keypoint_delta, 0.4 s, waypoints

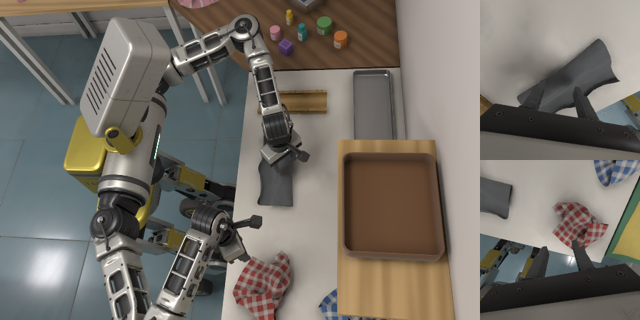R -184 1061 302, 17 99 -2, 39 -9 -92, 45. L -68 1154 584, 3 100 0, -82 2 -57, 53. Base. Camera 1222, -15 88 46, 98 17 0

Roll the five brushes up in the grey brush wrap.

R500500500499500500499500500 L495504499508500474496500522 B500500500
